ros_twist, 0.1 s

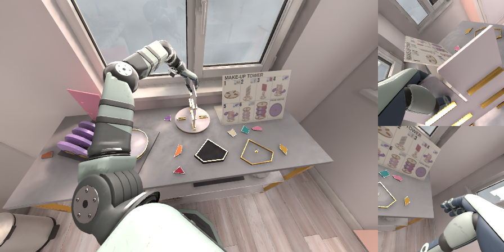R 464 -248 387, 0 0 -100, 100 0 0, 81, tips 13 -10 103, 18 89 104, 3 90 105, -11 90 102. L 603 358 224, -9 -12 -99, -70 71 -2, 1, tips 13 -38 103, 19 -51 105, 3 -53 106, -10 -54 102. Base. Head 34 50. Camera 119 44 622, 53 36 -77, 56 -83 0

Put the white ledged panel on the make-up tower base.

right_twist: {linear: {x: 0.000, y: 0.000, z: 0.000}, angular: {x: 0.00, y: 0.00, z: 0.00}}
right_gripper: {position: 0.081}
right_thumb: {thumb_x: 0.000, thumb_y: 0.000, thumb_z: 0.000}
right_index: {index_x: 0.000, index_y: 0.000, index_z: 0.000}
right_middle: {middle_x: 0.000, middle_y: 0.000, middle_z: 0.000}
right_ring: {ring_x: 0.000, ring_y: 0.000, ring_z: 0.000}
left_twist: {linear: {x: -0.007, y: -0.006, z: -0.016}, angular: {x: 0.00, y: 0.00, z: 0.00}}
left_gripper: {position: 0.000}
left_thumb: {thumb_x: 0.000, thumb_y: 0.000, thumb_z: 0.000}
left_index: {index_x: 0.000, index_y: 0.000, index_z: 0.000}
left_middle: {middle_x: 0.000, middle_y: 0.000, middle_z: 0.000}
left_ring: {ring_x: 0.000, ring_y: 0.000, ring_z: 0.000}
cmd_vel: {linear: {x: 0.000, y: 0.000}, angular: {z: 0.00}}
head: {pan: 0.00, tilt: 0.00}
